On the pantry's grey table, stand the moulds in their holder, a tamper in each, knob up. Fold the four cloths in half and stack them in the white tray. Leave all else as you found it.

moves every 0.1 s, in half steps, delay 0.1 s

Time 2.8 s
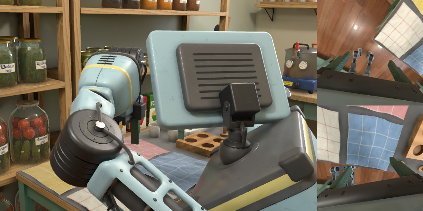C515 R526607564500600500534500594110e600573561 L480586462501600500533500594110e470555390

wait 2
R500502500 L500502500
Re501494502 Le498494499
Re503490503 Le497490497
Re503488503 Le496486495
Re503488503 Le496486495
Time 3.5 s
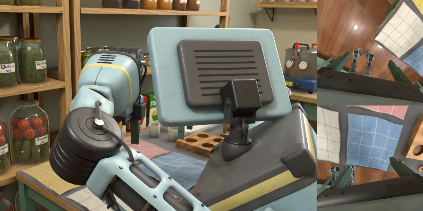C515 R526607564500600500533500594110e601571562 L480586462501600500533500594110e470553389

R500502500e503486503 L498502501e496484495
Re503484503 Le496484495
Re503482503 Le496480495
Re503482503 Le496478495
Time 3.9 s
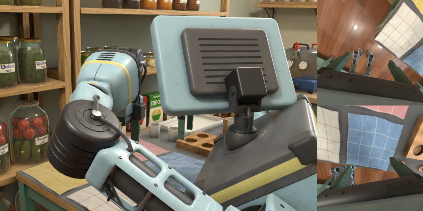C515 R526607564500600500534500594110e602568562 L480586462501600500533500594110e469549388

Re503482503 Le496480495
Re503482503 Le497482497
Re503482503 Le497482497
Re503482503 Le497480497
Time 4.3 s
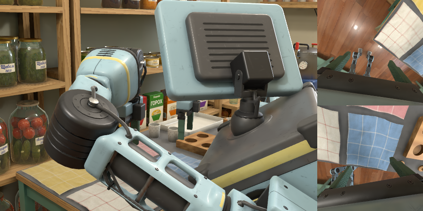C515 R526607564500600500534500594110e602565563 L480587462501600500533500594110e468546387

Re503480503 Le497480497
R500500500e502478501 Le497478497
Re502476501 L498500501e498478499
R499500498e502474501 Le498478499
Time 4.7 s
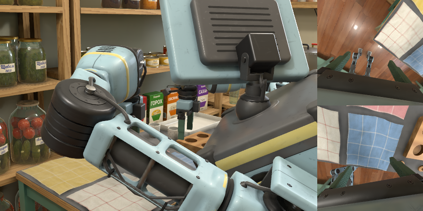C515 R526607564500600500534500594110e603559564 L480586462501600500533500594110e468540387

Re502470501 Le499474498
Re502470499 L500500500e501476498
R502500499e502478499 L500500500e499484498
R502498499e502484499 L500498500e500490500
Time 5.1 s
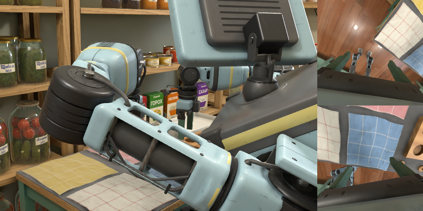C515 R526607564501600500534500594110e603553564 L480587462501600500533500594110e468535386

Re502486499 Le502490499
hold
hold
hold
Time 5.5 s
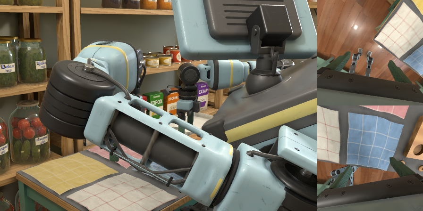C515 R527607564500600500534500594110e603551564 L480587462501600500533500594110e468534386

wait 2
B500499499
B500496499
B501494498
B501492497
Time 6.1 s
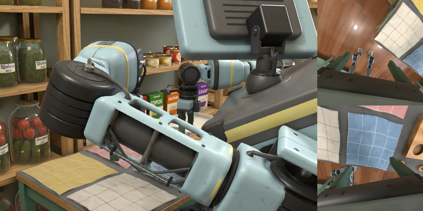C515 R527607565500600500534499594110e604551565 L480586463501600500533500594110e468534388

B501490496
B501487496
B501485495
B501483494
